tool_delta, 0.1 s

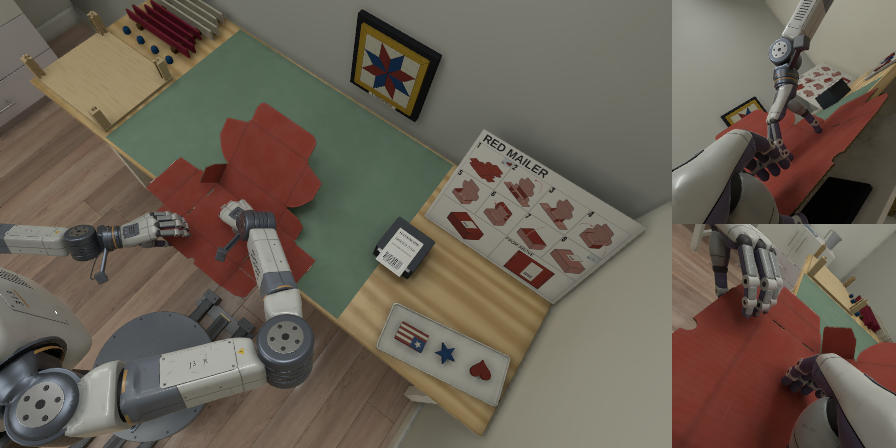R -220 1021 412, 2 100 5, -73 -2 68, 81, tips 12 -4 124, 21 92 125, 4 91 125, -12 95 122, -27 94 107. L -381 1021 384, 64 74 19, -71 67 -22, 51, tips 15 -13 125, 21 -79 126, 4 -79 125, -12 -80 122, -27 -81 110. Base. Camera 1837, 5 92 39, 100 -5 0

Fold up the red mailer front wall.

R503497517501502500497t503505501i500501500m500502501r500500500l500501499 L494474486495500500488t500499500i500500500m500500500r500500500l500500500 B500500500
